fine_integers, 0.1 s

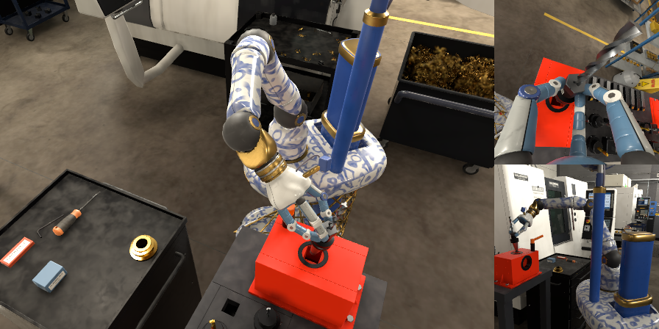R 247 522 1223, -44 62 -65, 83 56 -2, 21, tips 0 -27 149, 9 12 148, -7 11 148. Camera 520 839 1824, -24 -65 -72, -94 34 0
24734,52161,122307,-11031,-20517,-4795,2061,0,-2722,14913,871,1186,14797,-707,1088,14760

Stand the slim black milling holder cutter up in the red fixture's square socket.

24915,51969,120604,-11038,-20505,-4808,591,0,399,13359,70,-960,13857,-124,-840,13978
